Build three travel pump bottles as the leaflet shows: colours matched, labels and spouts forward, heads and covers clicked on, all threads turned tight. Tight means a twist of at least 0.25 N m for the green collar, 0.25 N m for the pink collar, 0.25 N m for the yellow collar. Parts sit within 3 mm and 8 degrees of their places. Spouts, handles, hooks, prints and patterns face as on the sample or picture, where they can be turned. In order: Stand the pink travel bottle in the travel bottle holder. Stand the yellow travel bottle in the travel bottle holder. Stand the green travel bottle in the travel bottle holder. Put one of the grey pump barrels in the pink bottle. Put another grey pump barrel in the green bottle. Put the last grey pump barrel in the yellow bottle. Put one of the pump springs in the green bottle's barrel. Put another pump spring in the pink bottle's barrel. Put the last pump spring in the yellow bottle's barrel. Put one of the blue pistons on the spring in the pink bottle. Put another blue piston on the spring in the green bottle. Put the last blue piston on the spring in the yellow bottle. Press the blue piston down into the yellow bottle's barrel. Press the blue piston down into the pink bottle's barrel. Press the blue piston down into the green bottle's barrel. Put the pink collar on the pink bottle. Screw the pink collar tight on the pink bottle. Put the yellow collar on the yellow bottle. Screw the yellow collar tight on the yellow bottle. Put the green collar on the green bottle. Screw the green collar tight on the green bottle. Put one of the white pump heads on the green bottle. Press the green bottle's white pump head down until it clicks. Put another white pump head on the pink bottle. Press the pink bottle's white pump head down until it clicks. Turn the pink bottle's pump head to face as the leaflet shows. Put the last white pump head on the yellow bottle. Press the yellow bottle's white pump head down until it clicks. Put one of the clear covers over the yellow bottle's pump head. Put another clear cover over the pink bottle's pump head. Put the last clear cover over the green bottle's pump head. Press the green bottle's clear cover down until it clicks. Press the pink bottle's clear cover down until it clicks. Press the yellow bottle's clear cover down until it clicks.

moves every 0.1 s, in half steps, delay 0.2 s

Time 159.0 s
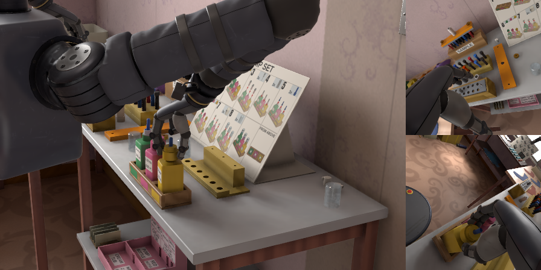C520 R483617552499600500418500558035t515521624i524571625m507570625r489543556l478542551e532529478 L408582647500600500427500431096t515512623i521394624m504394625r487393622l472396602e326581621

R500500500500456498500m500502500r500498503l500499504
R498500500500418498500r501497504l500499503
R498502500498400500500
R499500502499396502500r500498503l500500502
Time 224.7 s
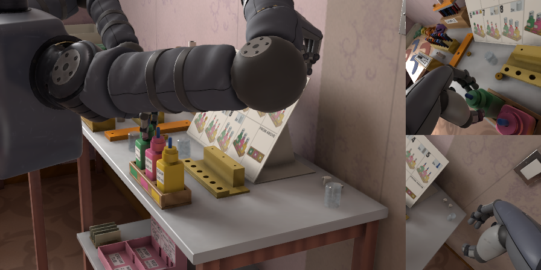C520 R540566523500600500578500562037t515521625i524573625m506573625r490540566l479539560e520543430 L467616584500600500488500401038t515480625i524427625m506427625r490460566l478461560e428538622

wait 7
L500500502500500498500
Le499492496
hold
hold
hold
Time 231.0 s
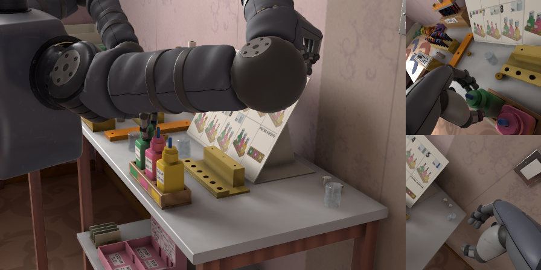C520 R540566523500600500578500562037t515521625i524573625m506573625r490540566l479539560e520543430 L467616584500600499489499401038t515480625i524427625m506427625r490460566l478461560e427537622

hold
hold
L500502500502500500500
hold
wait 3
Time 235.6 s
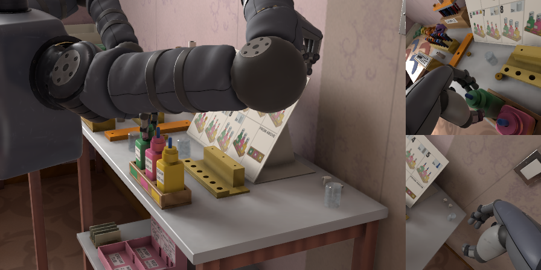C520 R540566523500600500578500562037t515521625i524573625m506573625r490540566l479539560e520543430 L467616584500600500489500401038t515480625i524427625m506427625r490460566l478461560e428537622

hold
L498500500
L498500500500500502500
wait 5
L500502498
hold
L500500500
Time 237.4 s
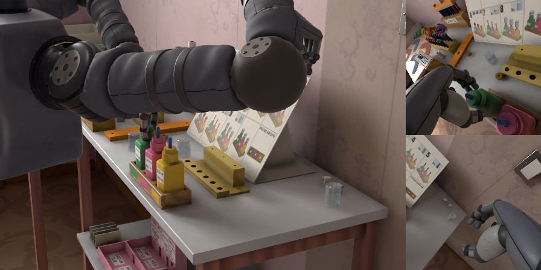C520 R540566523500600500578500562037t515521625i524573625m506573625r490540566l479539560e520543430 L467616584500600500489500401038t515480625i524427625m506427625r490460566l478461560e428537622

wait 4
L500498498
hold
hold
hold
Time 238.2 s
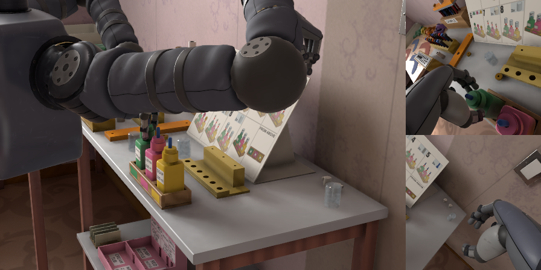C520 R540566523500600500578500562037t515521625i524573625m506573625r490540566l479539560e520543430 L467616584500600500489500401038t515480625i524427625m506427625r490460566l478461560e428537622

L498500500
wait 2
L500502500500500502500
hold
L500500500
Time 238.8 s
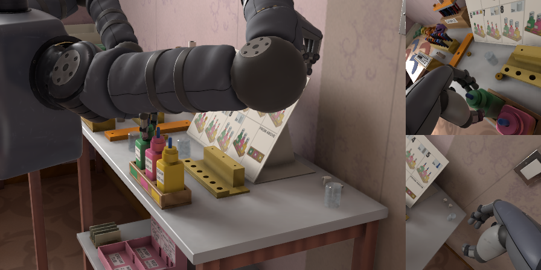C520 R540566523500600500578500562037t515521625i524573625m506573625r490540566l479539560e520543430 L467616584500600500489500401038t515480625i524427625m506427625r490460566l478461560e427537622

hold
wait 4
L498498500500500498500
hold
L500500500
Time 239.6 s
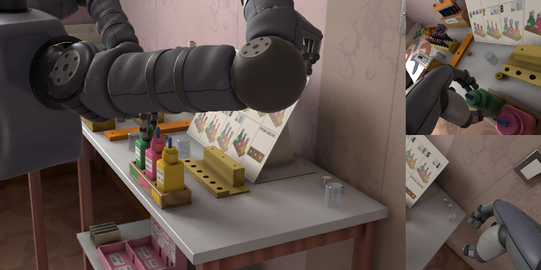C520 R540566523500600500578500562037t515521625i524573625m506573625r490540566l479539560e520543430 L467616584500600500489500401038t515480625i524427625m506427625r490460566l478461560e428537622

hold
hold
hold
hold
L500500500
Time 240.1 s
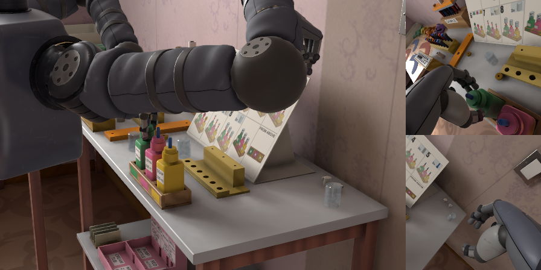C520 R540566523500600500578500562037t515521625i524573625m506573625r490540566l479539560e520543430 L467616584500600500489500401038t515480625i524427625m506427625r490460566l478461560e427537622

hold
hold
hold
L500500500500500502500
hold
hold
L500500500
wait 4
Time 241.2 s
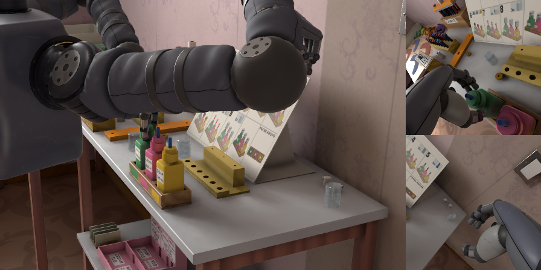C520 R540566523500600500578500562037t515521625i524573625m506573625r490540566l479539560e520543430 L467616584499600500489500401038t515480625i524427625m506427625r490460566l478461560e428538622

hold
hold
hold
hold
hold
L498500500500498498500
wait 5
L500500500500502500500
hold
hold
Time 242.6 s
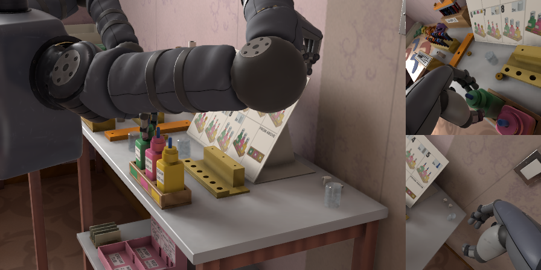C520 R540566523500600500578500562037t515521625i524573625m506573625r490540566l479539560e520543430 L467616584500600500489500401038t515480625i524427625m506427625r490460566l478461560e428538622

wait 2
L500498500500502500500
hold
L500500500
hold
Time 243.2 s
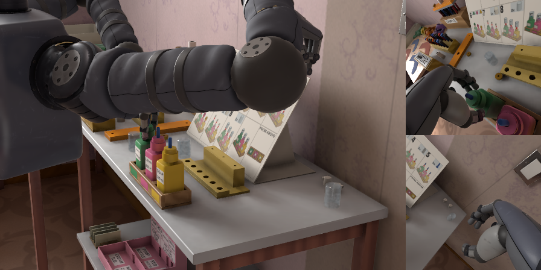C520 R540566523500600500578500562037t515521625i524573625m506573625r490540566l479539560e520543430 L467616584500600500488500401038t515480625i524427625m506427625r490460566l478461560e427538622

hold
hold
hold
L500500500500498502500
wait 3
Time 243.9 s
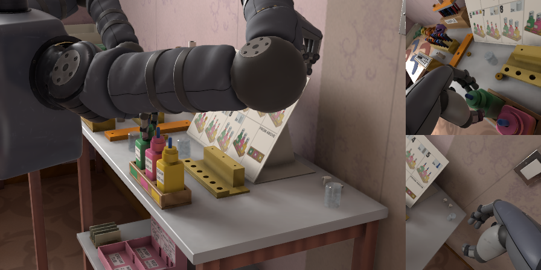C520 R540566523500600500578500562037t515521625i524573625m506573625r490540566l479539560e520543430 L467616584499600500488500401038t515480625i524427625m506427625r490460566l478461560e428538622

hold
hold
hold
L498500499
hold
hold
L500500500
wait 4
L500500502500500498500
hold
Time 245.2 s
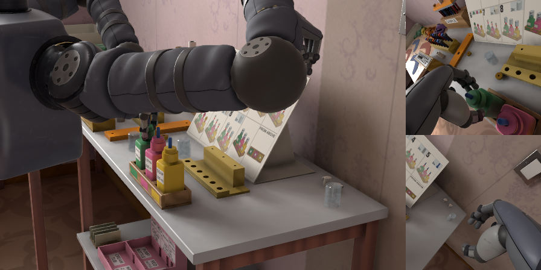C520 R540566523500600500578500562037t515521625i524573625m506573625r490540566l479539560e520543430 L467616584499600500488500401038t515480625i524427625m506427625r490460566l478461560e428538622

hold
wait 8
L500498498
hold
hold
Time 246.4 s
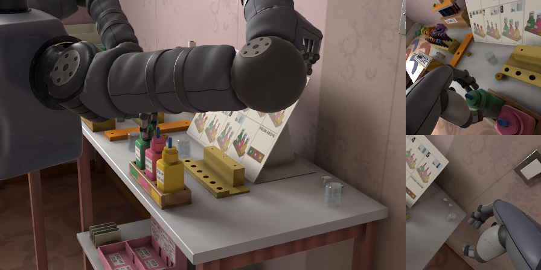C520 R540566523500600500578500562037t515521625i524573625m506573625r490540566l479539560e520543430 L467616584500600500489500401038t515480625i524427625m506427625r490460566l478461560e428538622

hold
hold
hold
hold
L500500502
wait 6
L498502499499500502500
hold
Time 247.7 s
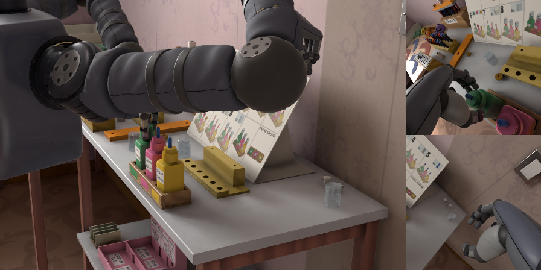C520 R540566523500600500578500562037t515521625i524573625m506573625r490540566l479539560e520543430 L467616584500600500488500401038t515480625i524427625m506427625r490460566l478461560e428538622

L500500500500500500500
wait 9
L498500500501500498500
hold
L500498500
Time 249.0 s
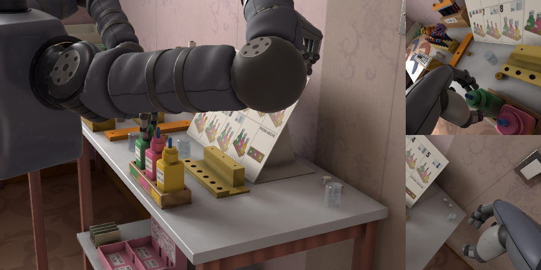C520 R540566523500600500578500562037t515521625i524573625m506573625r490540566l479539560e520543430 L467616584500600500488500401038t515480625i524427625m506427625r490460566l478461560e428538622

hold
hold
hold
hold
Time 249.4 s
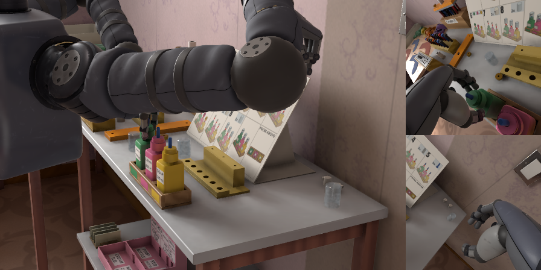C520 R540566523500600500578500562037t515521625i524573625m506573625r490540566l479539560e520543430 L467616584501600500488500401038t515480625i524427625m506427625r490460566l478461560e428538622

hold
hold
L500502500500500502500
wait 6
L500498500498500499500
hold
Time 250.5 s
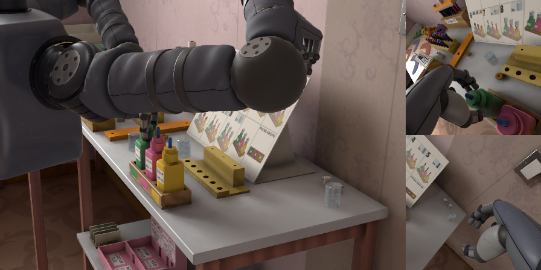C520 R540566523500600500578500562037t515521625i524573625m506573625r490540566l479539560e520543430 L467616584500600500488500401038t515480625i524427625m506427625r490460566l478461560e428538622

hold
hold
hold
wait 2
L499500502502500500500
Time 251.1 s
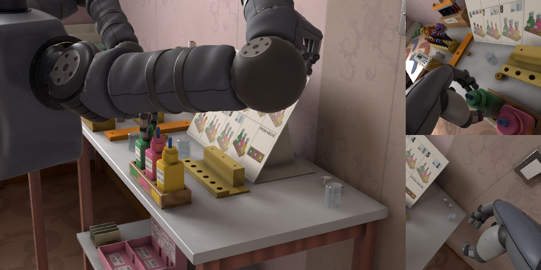C520 R540566523500600500578500562037t515521625i524573625m506573625r490540566l479539560e520543430 L467616584500600499488499401038t515480625i524427625m506427625r490460566l478461560e427538622

hold
L500500500
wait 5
L500500498500500502500
hold
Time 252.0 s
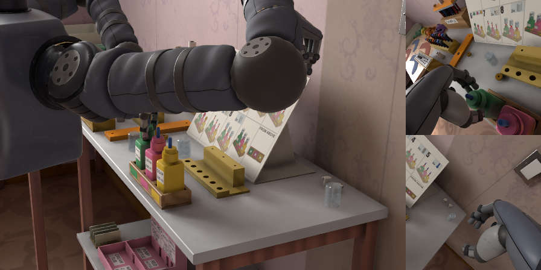C520 R540566523500600500578500562037t515521625i524573625m506573625r490540566l479539560e520543430 L467616584501600500488500401038t515480625i524427625m506427625r490460566l478461560e427538622

hold
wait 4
L498500500498500500500
hold
hold
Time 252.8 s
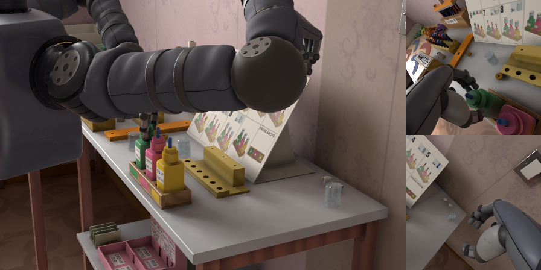C520 R540566523500600500578500562037t515521625i524573625m506573625r490540566l479539560e520543430 L467616584500600500488500401038t515480625i524427625m506427625r490460566l478461560e428538622

L500500500
hold
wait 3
L500500500501500498500
hold
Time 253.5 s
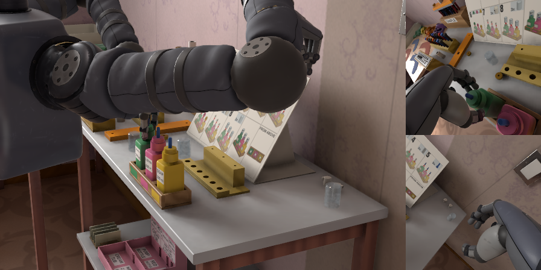C520 R540566523500600500578500562037t515521625i524573625m506573625r490540566l479539560e520543430 L467616584499600500488500401038t515480625i524427625m506427625r490460566l478461560e427538622

L502500500
hold
hold
hold
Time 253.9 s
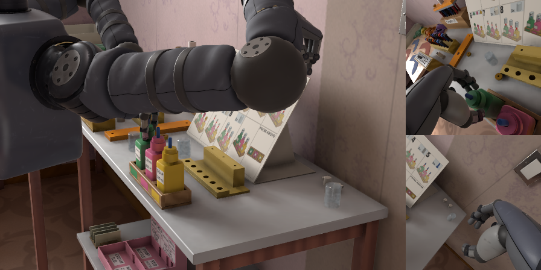C520 R540566523500600500578500562037t515521625i524573625m506573625r490540566l479539560e520543430 L467616584500600500488500401038t515480625i524427625m506427625r490460566l478461560e428538622

hold
L498500500
hold
L499500502
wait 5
L500498498499500502500
hold
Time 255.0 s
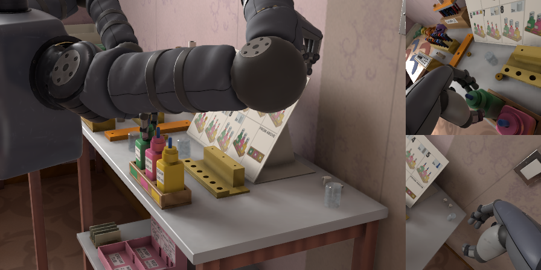C520 R540566523500600500578500562037t515521625i524573625m506573625r490540566l479539560e520543430 L467616584500600500488500401038t515480625i524427625m506427625r490460566l478461560e427538622

hold
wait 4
L500500500501500498500
hold
hold
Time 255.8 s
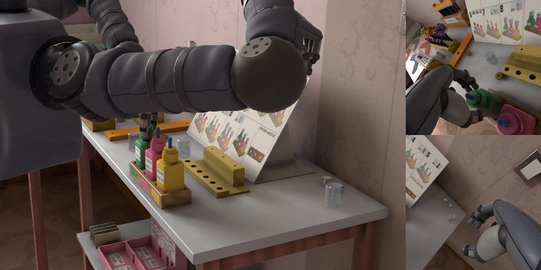C520 R540566523500600500578500562037t515521625i524573625m506573625r490540566l479539560e520543430 L467616584499600500488500401038t515480625i524427625m506427625r490460566l478461560e427538622

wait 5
L498502500
hold
L500500500500498502500
L500500500
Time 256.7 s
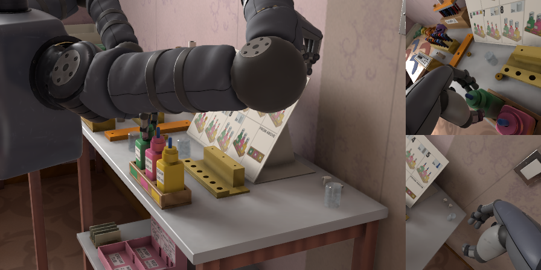C520 R540566523500600500578500562037t515521625i524573625m506573625r490540566l479539560e520543430 L467616584500600500488500401038t515480625i524427625m506427625r490460566l478461560e428538622

hold
hold
hold
hold
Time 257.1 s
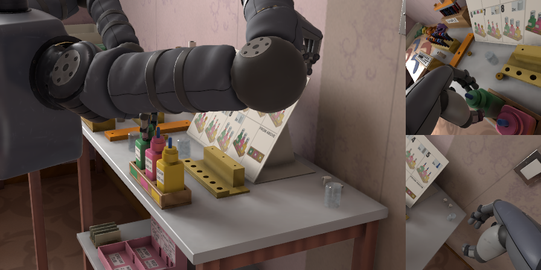C520 R540566523500600500578500562037t515521625i524573625m506573625r490540566l479539560e520543430 L467616584500600500489500401038t515480625i524427625m506427625r490460566l478461560e428538622

hold
L500498500498502500500
hold
L500498502500502498500
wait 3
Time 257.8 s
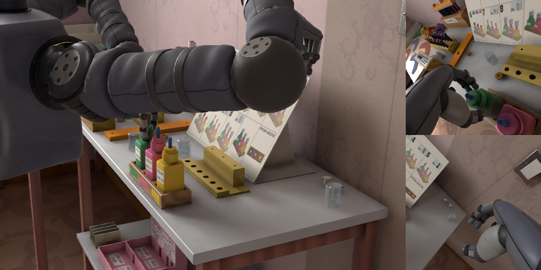C520 R540566523500600500578500562037t515521625i524573625m506573625r490540566l479539560e520543430 L467616584500600500488500401038t515480625i524427625m506427625r490460566l478461560e427538622

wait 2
L500500498
L500502498500498502500
hold
L500500500500500500500
hold
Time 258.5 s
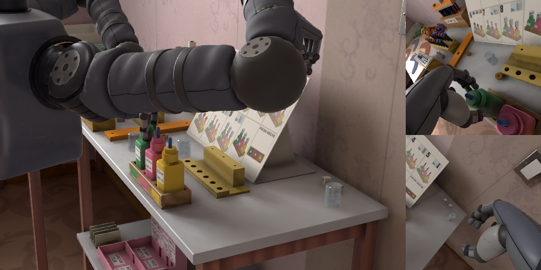C520 R540566523500600500578500562037t515521625i524573625m506573625r490540566l479539560e520543430 L467616584499600500489500401038t515480625i524427625m506427625r490460566l478461560e428538622

hold
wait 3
L498498500
hold
hold
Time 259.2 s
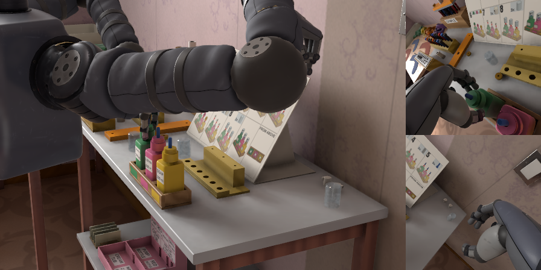C520 R540566523500600500578500562037t515521625i524573625m506573625r490540566l479539560e520543430 L467616584500600500488500401038t515480625i524427625m506427625r490460566l478461560e428538622

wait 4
L500502500501500498500
hold
L500500500500500500500
hold
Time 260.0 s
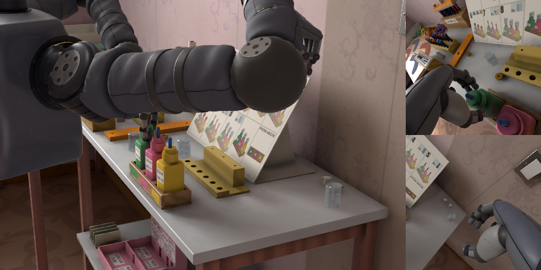C520 R540566523500600500578500562037t515521625i524573625m506573625r490540566l479539560e520543430 L467616584501600500488500401038t515480625i524427625m506427625r490460566l478461560e428538622

hold
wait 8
L500500500499500502500
hold
hold
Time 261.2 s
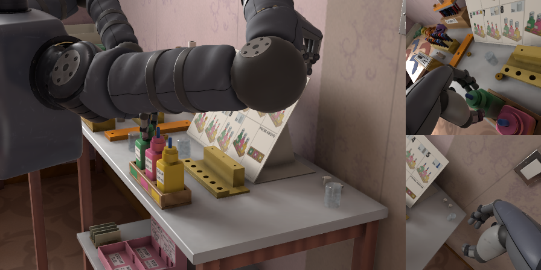C520 R540566523500600500578500562037t515521625i524573625m506573625r490540566l479539560e520543430 L467616584500600500488500401038t515480625i524427625m506427625r490460566l478461560e428538622

hold
hold
hold
L500500500501500498500
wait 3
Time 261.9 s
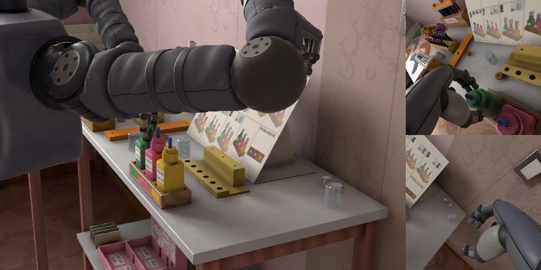C520 R540566523500600500578500562037t515521625i524573625m506573625r490540566l479539560e520543430 L467616584500600500488500401038t515480625i524427625m506427625r490460566l478461560e428538622

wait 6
L498498500500500502500
hold
hold
hold
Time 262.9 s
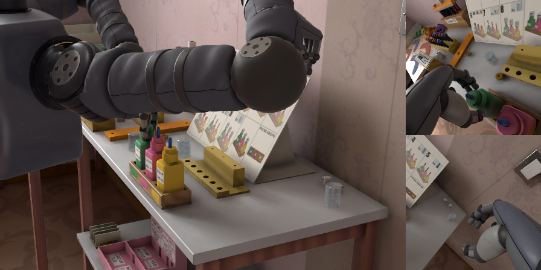C520 R540566523500600500578500562037t515521625i524573625m506573625r490540566l479539560e520543430 L467616584500600500489500401038t515480625i524427625m506427625r490460566l478461560e428538622

hold
hold
L500502500
L501502498498500499500
hold
L500500500
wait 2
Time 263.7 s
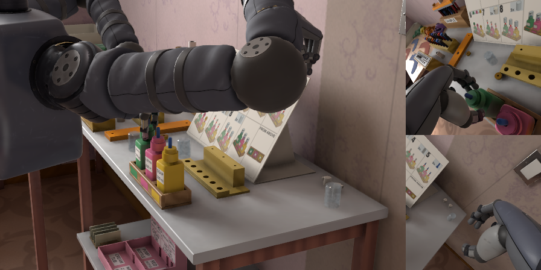C520 R540566523500600500578500562037t515521625i524573625m506573625r490540566l479539560e520543430 L467616584500600499489499401038t515480625i524427625m506427625r490460566l478461560e428538622

hold
hold
L499500502
L499498502502500501500
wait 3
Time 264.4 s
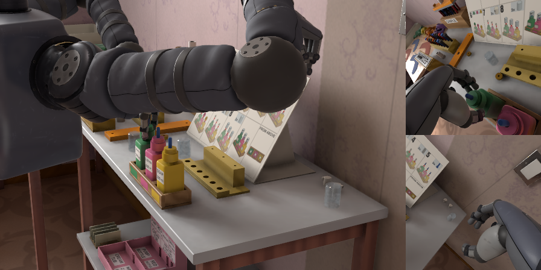C520 R540566523500600500578500562037t515521625i524573625m506573625r490540566l479539560e520543430 L467616584500600500489500401038t515480625i524427625m506427625r490460566l478461560e428538622

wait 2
L498500500500500498500
L500502498
hold
L500500500
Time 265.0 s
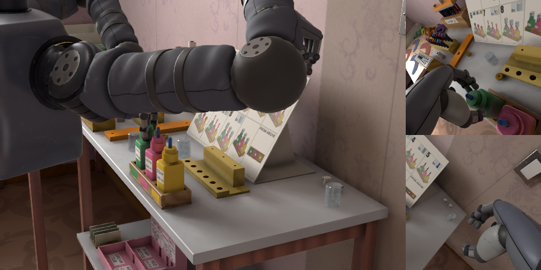C520 R540566523500600500578500562037t515521625i524573625m506573625r490540566l479539560e520543430 L467616584500600500489500401038t515480625i524427625m506427625r490460566l478461560e428538622

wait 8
L500498500
hold
L500498500498500500500
hold
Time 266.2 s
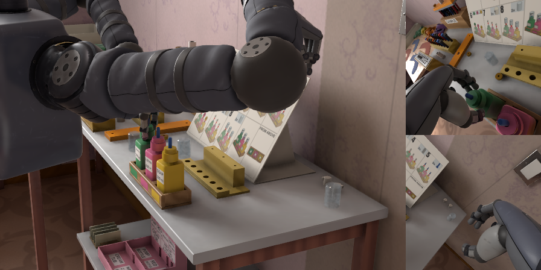C520 R540566523500600500578500562037t515521625i524573625m506573625r490540566l479539560e520543430 L467616584500600500489500401038t515480625i524427625m506427625r490460566l478461560e428538622

hold
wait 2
L500502500
L500502500502500501500
hold
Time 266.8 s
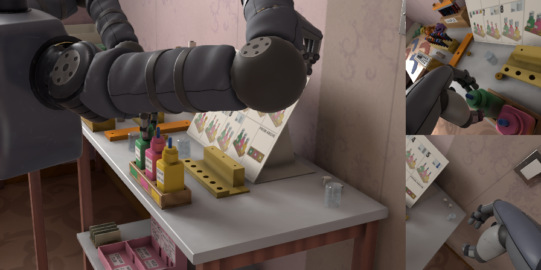C520 R540566523500600500578500562037t515521625i524573625m506573625r490540566l479539560e520543430 L467616584500600499489499401038t515480625i524427625m506427625r490460566l478461560e427538623

hold
hold
hold
hold
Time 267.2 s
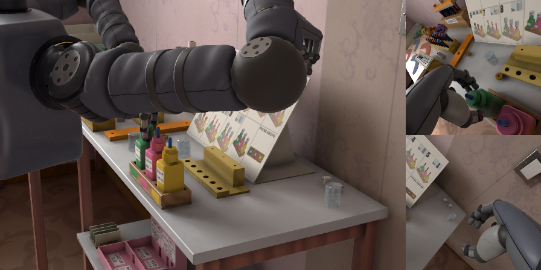C520 R540566523500600500578500562037t515521625i524573625m506573625r490540566l479539560e520543430 L467616584499600500489500401038t515480625i524427625m506427625r490460566l478461560e428538622

L498500500500500498500
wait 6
L502500500
hold
L500500500
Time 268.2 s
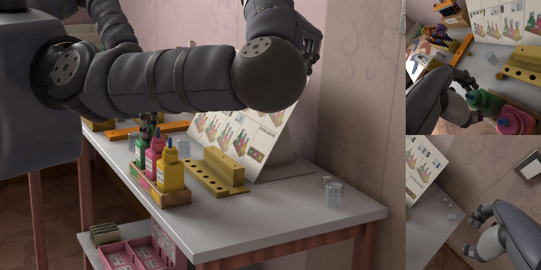C520 R540566523500600500578500562037t515521625i524573625m506573625r490540566l479539560e520543430 L467616584500600500489500401038t515480625i524427625m506427625r490460566l478461560e428538622

hold
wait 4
L498498500498502500500
hold
L500500500500500500500
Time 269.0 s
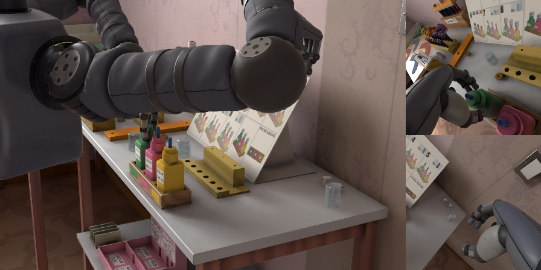C520 R540566523500600500578500562037t515521625i524573625m506573625r490540566l479539560e520543430 L467616584500600500488500401038t515480625i524427625m506427625r490460566l478461560e428538622

hold
L500500500
hold
hold
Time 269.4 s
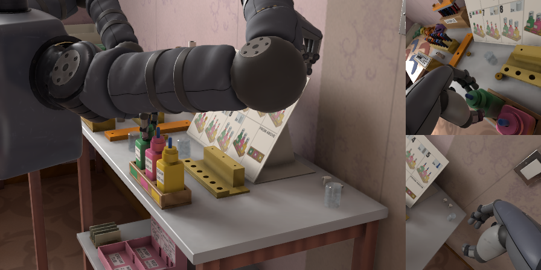C520 R540566523500600500578500562037t515521625i524573625m506573625r490540566l479539560e520543430 L467616584500600500488500401038t515480625i524427625m506427625r490460566l478461560e427538623

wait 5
L500500500500498502500
hold
L500500498502500500500
hold
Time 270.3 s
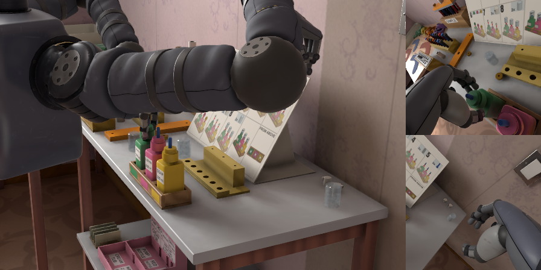C520 R540566523500600500578500562037t515521625i524573625m506573625r490540566l479539560e520543430 L467616584499600500489500401038t515480625i524427625m506427625r490460566l478461560e428538622

L500500500
hold
hold
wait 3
L500500500498500500500
